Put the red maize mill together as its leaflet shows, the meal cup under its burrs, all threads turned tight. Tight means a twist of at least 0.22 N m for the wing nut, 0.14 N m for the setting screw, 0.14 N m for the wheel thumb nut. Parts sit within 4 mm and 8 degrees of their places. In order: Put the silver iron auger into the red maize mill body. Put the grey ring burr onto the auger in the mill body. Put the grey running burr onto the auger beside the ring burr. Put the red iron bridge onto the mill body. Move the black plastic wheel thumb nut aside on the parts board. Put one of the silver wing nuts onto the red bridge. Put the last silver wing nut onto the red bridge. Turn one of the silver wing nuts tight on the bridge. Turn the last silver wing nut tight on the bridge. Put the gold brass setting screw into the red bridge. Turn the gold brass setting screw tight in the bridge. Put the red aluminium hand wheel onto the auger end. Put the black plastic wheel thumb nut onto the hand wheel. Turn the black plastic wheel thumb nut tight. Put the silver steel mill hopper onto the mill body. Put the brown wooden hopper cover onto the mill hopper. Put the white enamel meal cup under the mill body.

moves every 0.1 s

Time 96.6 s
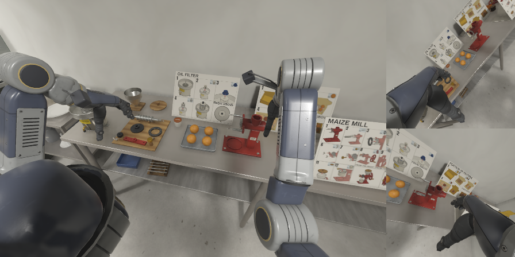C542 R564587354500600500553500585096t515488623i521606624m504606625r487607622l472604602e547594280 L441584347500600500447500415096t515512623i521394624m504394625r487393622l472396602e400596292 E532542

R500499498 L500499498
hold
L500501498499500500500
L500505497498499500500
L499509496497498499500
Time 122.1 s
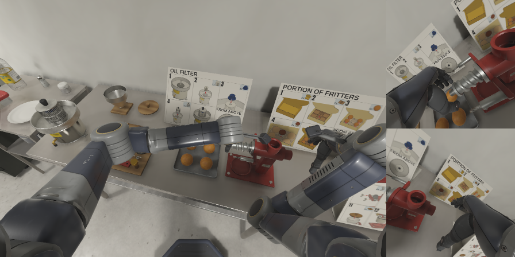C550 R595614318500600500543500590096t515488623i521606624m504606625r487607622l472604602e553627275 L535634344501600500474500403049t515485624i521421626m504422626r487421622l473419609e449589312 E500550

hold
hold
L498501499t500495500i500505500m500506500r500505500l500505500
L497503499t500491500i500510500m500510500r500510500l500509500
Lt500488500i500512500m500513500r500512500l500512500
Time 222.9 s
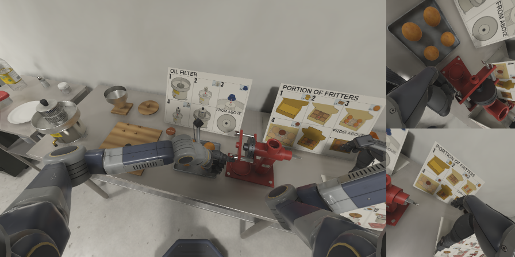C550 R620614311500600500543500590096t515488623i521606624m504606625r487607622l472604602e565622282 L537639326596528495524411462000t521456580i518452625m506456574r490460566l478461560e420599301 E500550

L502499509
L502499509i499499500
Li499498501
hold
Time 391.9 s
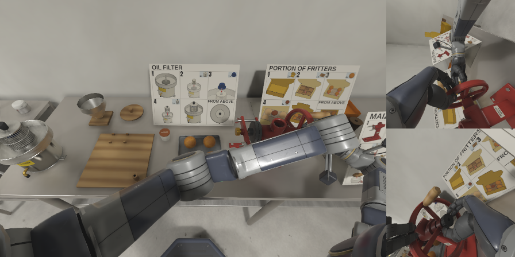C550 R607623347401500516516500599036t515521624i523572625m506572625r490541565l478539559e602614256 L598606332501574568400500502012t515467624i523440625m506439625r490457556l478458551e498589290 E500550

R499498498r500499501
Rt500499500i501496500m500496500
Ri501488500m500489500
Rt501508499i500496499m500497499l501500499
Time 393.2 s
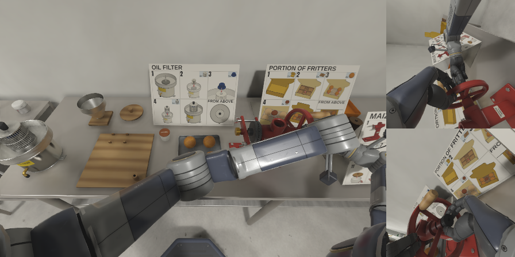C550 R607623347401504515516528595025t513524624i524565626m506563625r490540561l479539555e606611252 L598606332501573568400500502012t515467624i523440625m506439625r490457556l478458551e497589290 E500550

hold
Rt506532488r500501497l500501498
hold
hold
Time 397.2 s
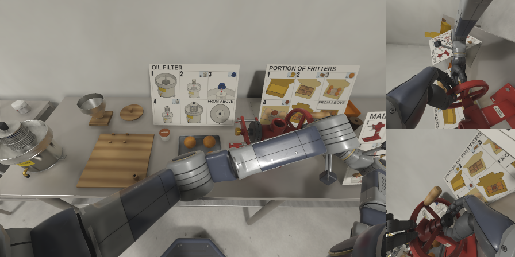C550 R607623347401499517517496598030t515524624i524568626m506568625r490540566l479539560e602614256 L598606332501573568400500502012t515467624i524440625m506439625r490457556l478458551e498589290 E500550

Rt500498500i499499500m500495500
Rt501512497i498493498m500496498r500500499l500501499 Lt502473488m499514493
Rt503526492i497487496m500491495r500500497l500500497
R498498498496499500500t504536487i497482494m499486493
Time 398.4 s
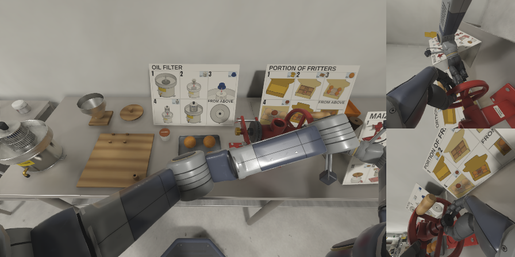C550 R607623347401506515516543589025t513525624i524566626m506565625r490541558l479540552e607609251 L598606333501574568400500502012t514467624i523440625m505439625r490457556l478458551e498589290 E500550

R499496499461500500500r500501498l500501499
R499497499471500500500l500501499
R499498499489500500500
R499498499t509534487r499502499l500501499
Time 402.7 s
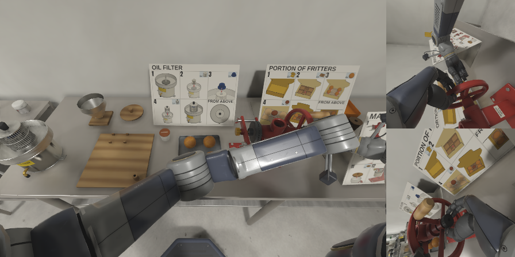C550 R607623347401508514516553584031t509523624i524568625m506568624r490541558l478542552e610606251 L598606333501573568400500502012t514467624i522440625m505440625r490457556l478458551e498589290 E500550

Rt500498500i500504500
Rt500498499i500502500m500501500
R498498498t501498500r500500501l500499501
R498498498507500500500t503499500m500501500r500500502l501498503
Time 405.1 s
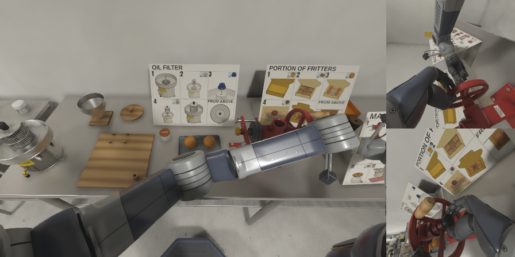C550 R607623347401508515517552584024t506527623i525565625m507566624r490540559l479540553e610606251 L598606333501573568400500502012t514467624i522440625m505440625r490457556l478458551e498589290 E500550

hold
hold
Rt511520495i498491497m499491497
Rt502504500i500498500m500498500r500500501
Rt500499500i500501500m500501500
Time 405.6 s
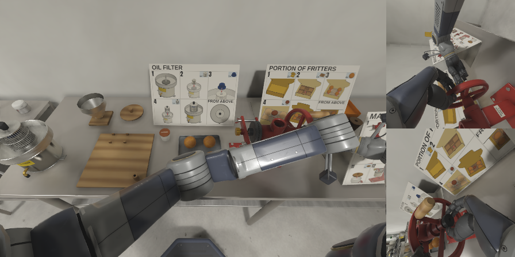C550 R607623347401508514516552584026t506525623i525565625m507566625r491541557l479541552e610606251 L598606333501573568400500502012t514467624i522440625m505440625r490457556l478458551e498589290 E500550

R499499498t500498500i500503500m500502500
Rt501497500i500504500m500504500
Rt502494500i500506500m500506500r500499501l500499501
Rt505493500i499507500m500506500r500500502l500499504
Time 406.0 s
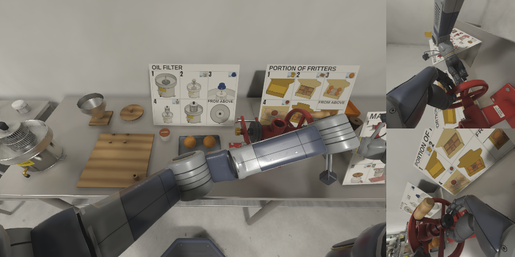C550 R607623347401508514516552584037t507520623i525571625m507572625r491540558l478540553e610606251 L598606333501574568400500502012t514467624i522440625m505440625r490457556l478458551e498589290 E500550

Rt506496501r499501504l500499503
Rt506499501m499503500r499501504
Ri499501500r500500504l500500502
R502499498t502501500r500500502
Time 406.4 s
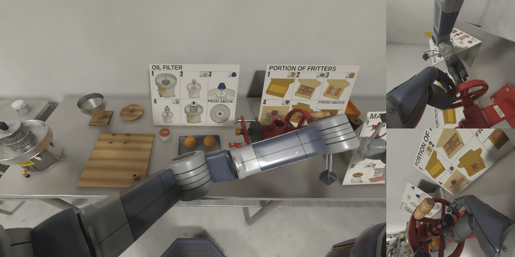C550 R607623347401508514516552584043t514518624i524575625m506575625r490541563l478540557e610606251 L598606333501574568400500502012t514467624i522440625m505440625r490457556l478458551e498589290 E500550

R512499497t501501500r500500502
R516499490r500500502l501500502
R509500477t501500500
R501502466r500499501 Lt501482493i499510496m501509495
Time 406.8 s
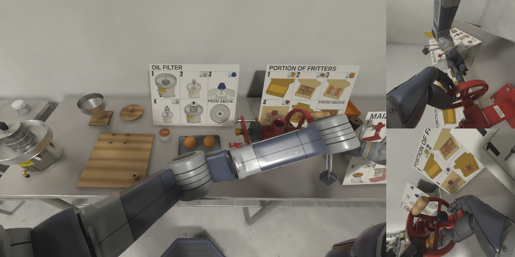C550 R612623340401508514516552584042t515518624i524575625m506576625r490541565l479540559e611605249 L598606332501574568400500502012t514467624i522440625m505440625r490457556l478458551e498589290 E500550

R498502462r500499501l500500501e494510472 Lt500497499i500502499m500502499
R498502466e495507475 Lt500501500i500499500m500499500
R498502475e496505483 Lt500502500i500498500m499498500
R498501484 Lt500503500i500496500m499496500
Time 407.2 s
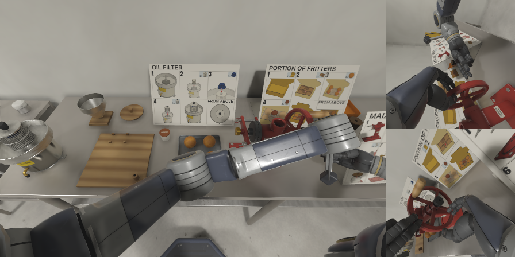C550 R612624329401508515517552584042t515518624i524575625m506576625r490540566l479539559e608609239 L598605332502573568400500502017t513470624i522438625m505438625r490457556l478458551e498589290 E500550

R499499492 Lt501506500i500494500m500494500r500501501l500501501
Lt501510500i500490500m501490500r500503503
Lt501507500i501492500r500502506l501502505
Lm501495500l501501504
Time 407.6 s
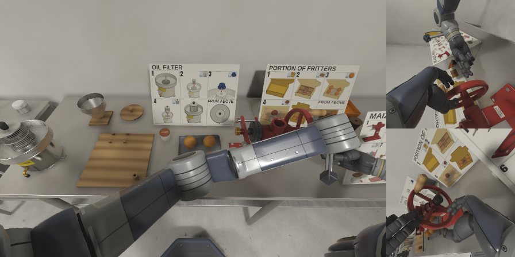C550 R612624327401508514516552584042t515518624i524575625m506576625r490540566l479539559e608609237 L598606332501573568400500502036t514479624i523428625m505428625r490460561l479460554e498589290 E500550

R499499499 Lr500500503l501502504
Lr500500502l501501503
L498500499i500499500r500500502l500501502
Lr500500502l500500502
Lr500500502
Lr500500502
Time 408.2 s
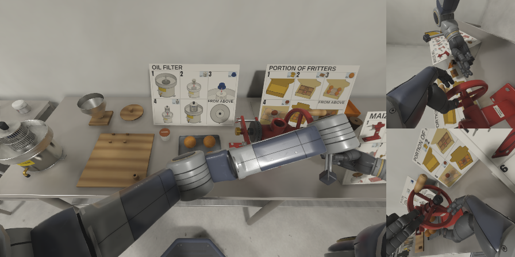C550 R612625327401508514516552584042t515518624i524575625m506576625r490540566l479539559e608609237 L598606333501573568400500502038t514480624i523427625m506427625r490460565l479462559e498589290 E500550

Ll500499501
hold
L498492492
L498482483t501498500i500502500m501501500e503493501
L499469483t501497500i500501500
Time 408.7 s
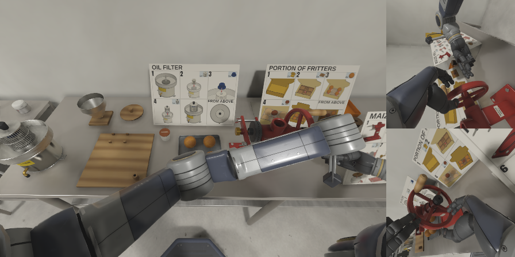C550 R612625327401508514516552584042t515518624i524575625m506576625r490540566l479539559e608609237 L598602329501573568400500502037t515479624i523427625m506427625r490460566l479461560e498588290 E500550

L499459490t501488498i500505499m500505499r500500498l500500498
L499454496t500498500i500503500m500503500r499500500l501500500
L499453499t500491498i500505499m500505499r500500499l500500499
L499460500t499504501i500499501m500500501r500500501l500500501
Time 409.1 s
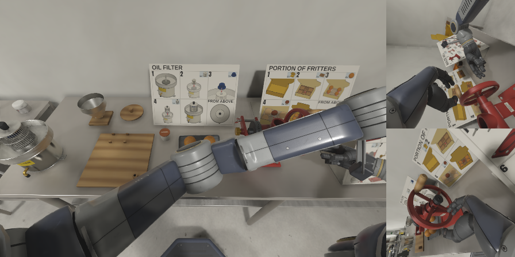C550 R612625327401508514516552584042t515518624i524575625m506576625r490540566l479539559e608609238 L598584327501573568400500502026t515472623i523431625m506432624r490460565l479461559e502578291 E500550

L499470500t500496500i500501500m500502500
L498483500t500505501i500499501m500498501
hold
hold
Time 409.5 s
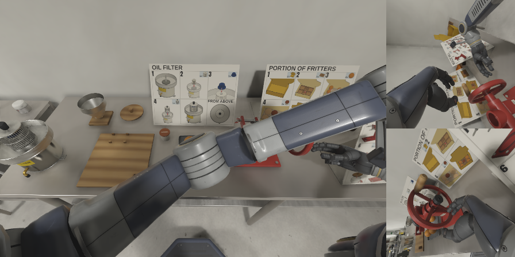C550 R612625327401508514516552584042t515518624i524575625m506576625r490540566l479539559e608609238 L598575328501573568400500502026t515473624i523431625m506432625r490460566l478461559e503573291 E500550

hold
hold
L499499498 B499501496
B498504486
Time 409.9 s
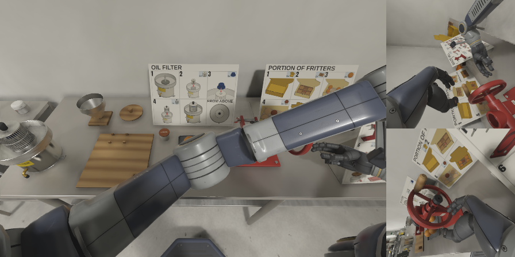C550 R612625327401508514516552584042t515518624i524575625m506576625r490540566l479539559e608609238 L598576327501574568400500502030t515475624i523431626m506430625r490460566l478461559e503573291 E500550

B497508474
B496512464
B495516454
B494519445
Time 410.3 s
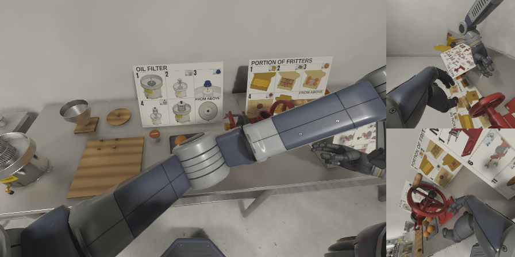C550 R611625327401508514516552584042t515518624i524575625m506576625r490540566l479539559e608609240 L598575327501573568400500502030t515475624i523431626m506430625r490460566l478461559e503573291 E500550

B493521437
B492522431
B492524427
B492525424
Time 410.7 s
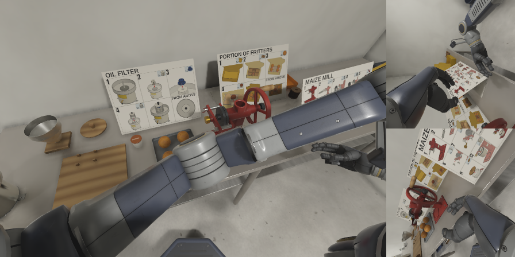C550 R612625327401508514516552584042t515518624i524575625m506576625r490540566l479539559e607609237 L598576327501573568400500502030t515475624i523431626m506430625r490460566l478461559e503573291 E500550

B492525423
B492525424
B492524426
B492523430
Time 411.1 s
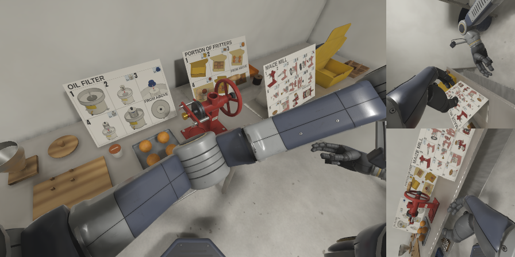C550 R612625328401508514516552584042t515518624i524575625m506576625r490540566l479539559e609609241 L598575328501573568400500502030t515475624i523431626m506430625r490460566l478461559e503573292 E500550

B493521437
B494518445
B495515453
B496512462
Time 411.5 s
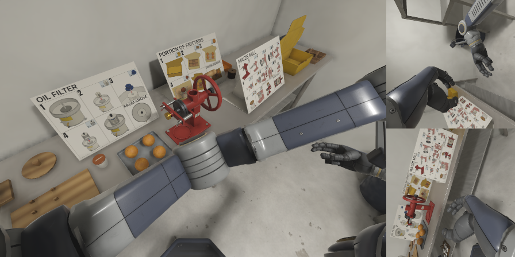C550 R612625328401508514516552584042t515518624i524575625m506576625r490540566l479539559e609609240 L598575328501573568400500502030t515475624i523431626m506430625r490460566l478461559e503573292 E500550

B497509473
B498505485
hold
hold
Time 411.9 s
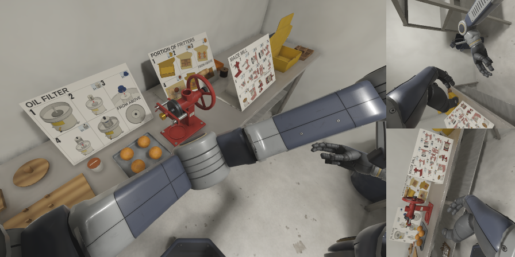C550 R612625328401508514516552584042t515518624i524575625m506576625r490540566l479539559e608609238 L598575328501573568400500502030t515475624i523431626m506430625r490460566l478461559e504573291 E500550

hold
hold
hold
L483501498
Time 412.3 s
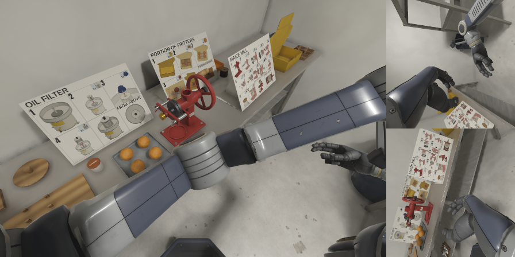C550 R612625327401508514516552584042t515518624i524575625m506576625r490540566l479539559e608609237 L597575327501573568400500502030t515475624i523431626m506430625r490460566l478461559e503573291 E500550

L467504499
L455506501
L448508502
L445509502
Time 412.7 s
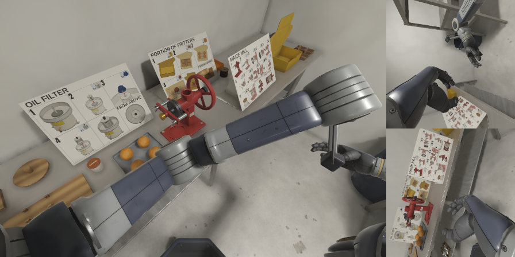C550 R612625327401508514516552584042t515518624i524575625m506576625r490540566l479539559e608609237 L581578328502573568400501502030t515475624i523431626m506430625r490460566l478461560e492585298 E500550

L445509501
L446508501
L446509502
L445509502
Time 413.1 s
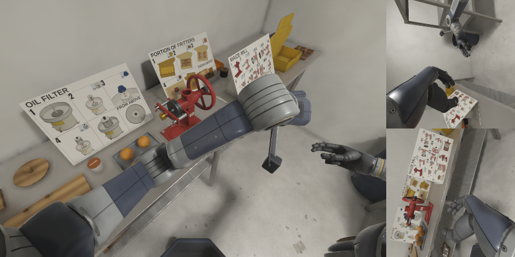C550 R612625327401508514516552584042t515518624i524575625m506576625r490540566l479539559e608609237 L557582329502573568400501502030t515475624i523431626m506430625r490460566l478461560e477597301 E500550

L445509502499498500500
L446510503499495498500
L446510503498492497500
L446509503498490496500
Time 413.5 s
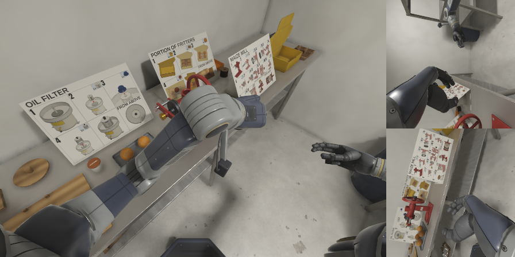C550 R612625327401508514516552584042t515518624i524575625m506576625r490540566l479539559e608609237 L531587331500574567400505494030t515475624i523431626m506430625r490460566l478461560e462609299 E500550

L446509503498489496500
L446510502497489496500
L446510503497489495500
L446510503497489495500
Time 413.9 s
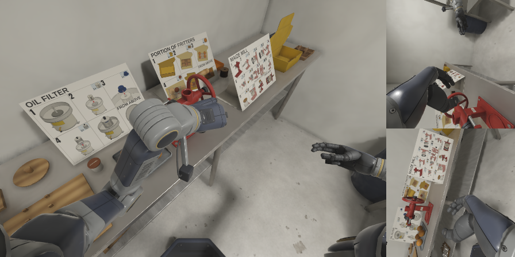C550 R612625327401508514516552584042t515518624i524575625m506576625r490540566l479539559e608609238 L508592332495577563403512478030t515475624i523431626m506430625r490460566l478461560e450619290 E500550

L446510502498489496500
L446510501498489496500
L446510501498489495500
L447509501498489495500
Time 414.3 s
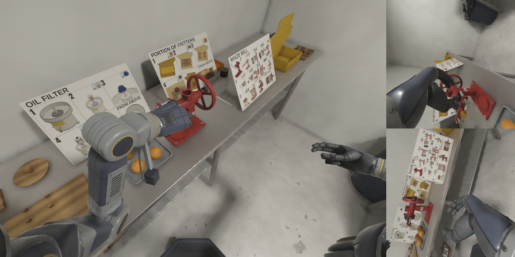C550 R612625327401508514516552584042t515518624i524575625m506576625r490540566l479539559e608609238 L484596333491580560410519462030t515475624i523431626m506430625r490460566l478461560e441627276 E500550

L447509501497489496500
L447509500497489496500
L446510500498489495500
L446510499498489495500
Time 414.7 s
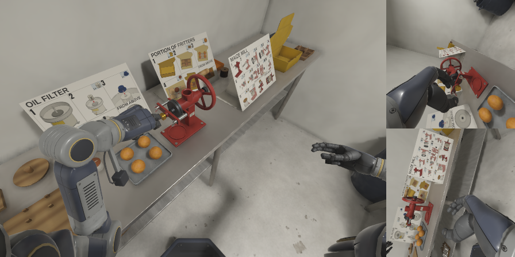C550 R612625327401508514516552584042t515518624i524575625m506576625r490540566l479539559e609609238 L461601334488583555419524447030t515475624i523431626m506430625r490460566l478461560e438631264 E500550

L450508498498490496500
L469505498498494498500
L489502499
hold
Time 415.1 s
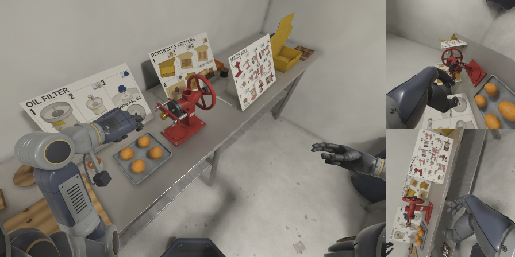C550 R612625328401508514516552584042t515518624i524575625m506576625r490540566l479539559e609609238 L450603334487584552423525441030t515475624i523431626m506430625r490460566l478461560e438632260 E500550

hold
hold
hold
hold
L500500500
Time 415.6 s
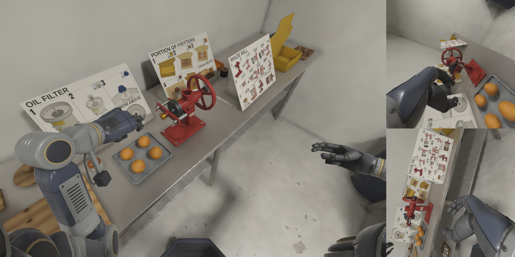C550 R612625328401508514516552584042t515518624i524575625m506576625r490540566l479539559e609609238 L451603334486584552423524441030t515475624i523431626m506430625r490460566l478461560e438632260 E500550

hold
hold
hold
L476503497500495497500
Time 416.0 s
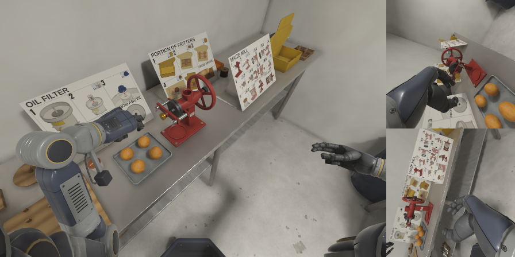C550 R612625327401508514516552584042t515518624i524575625m506576625r490540566l479539559e608609238 L450603334486584552424525440030t515475624i523431626m506430625r490460566l478461560e438632260 E500550

L453507496499491495500
L445509496498489495500
L445508496497489495500
L446507495497490495500
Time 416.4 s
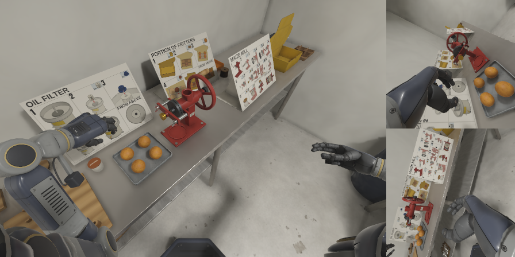C550 R612625328401508514516552584042t515518624i524575625m506576625r490540566l479539559e609609238 L426607332485587547437528428030t515475624i523431626m506430625r490460566l478461560e437633258 E500550

L446507494498490495500
L446507493498489495500
L447507492498489495500
L447506491498489496500
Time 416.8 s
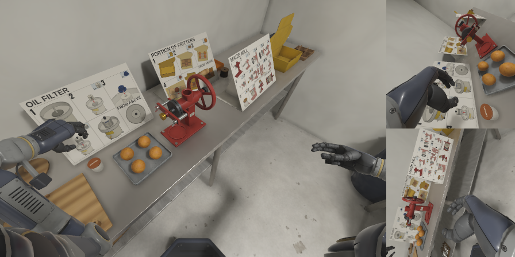C550 R612625328401508514516552584042t515518624i524575625m506576625r490540566l479539559e609609238 L403610329485590542451530418030t515475624i523431626m506430625r490460566l478461560e432631260 E500550

L446506491498489496500e480494505
L446506491497489495500e478493504
L447505490497489495500
L447505489498489496500
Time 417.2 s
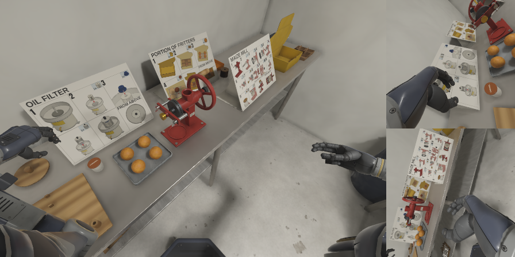C550 R612624327401508514516552584042t515518624i524575625m506576625r490540566l479539559e609609238 L380613325486592536468530410030t515475624i523431626m506430625r490460566l478461560e423628262 E500550

L447505489498490496500
L448505489498490495500
L447504488498489495500
L447504487498489496500
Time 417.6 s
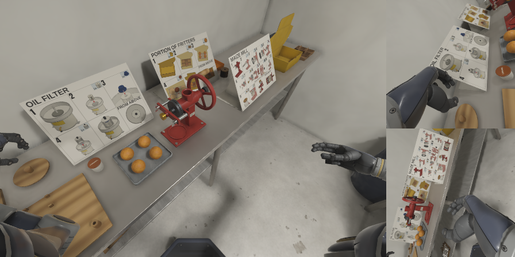C550 R612625327401508514516552584042t515518624i524575625m506576625r490540566l479539559e609609238 L356615321488594531485529406030t515475624i523431626m506430625r490460566l478461560e412623264 E500550

L448505487498489496500
L448505487498489496500
L448504487498489496500
L448504486497489495500
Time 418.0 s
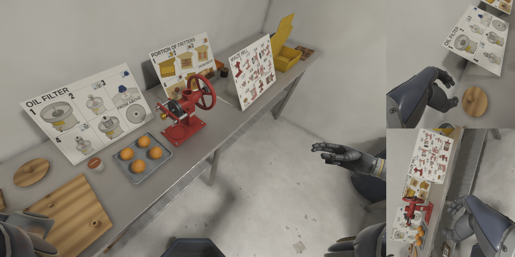C550 R612624328401508514516552584042t515518624i524575625m506576625r490540566l479539559e609609238 L334617315491596526502526403030t515475624i523431626m506430625r490460566l479461560e401615265 E500550

L448505486497489495500
L449506486498489496500
L452507486498490497500
L461508489498492497500
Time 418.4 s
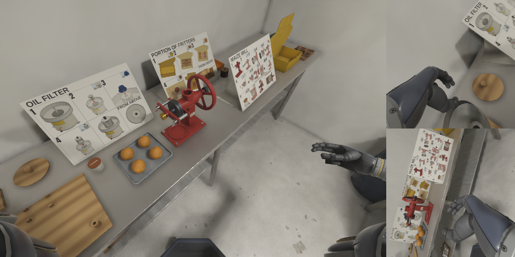C550 R612624328401508514516552584042t515518624i524575625m506576625r490540566l479539559e609609238 L314620310494597522517522404030t515475624i523431626m506430625r490460566l478461560e389602263 E500550

L472508492499494498500
L486505496500496500500
hold
hold
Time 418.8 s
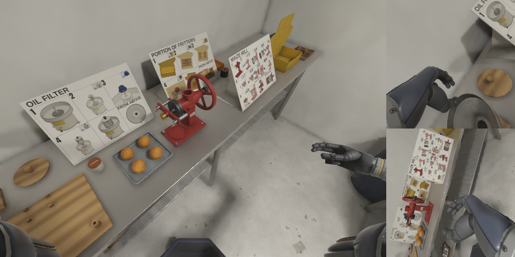C550 R612624328401508514516552584042t515518624i524575625m506576625r490540566l479539559e609609238 L307623308495598520523521405030t515475624i523431626m506430625r490460566l478461560e385596261 E500550

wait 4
L501499499
hold
hold
hold
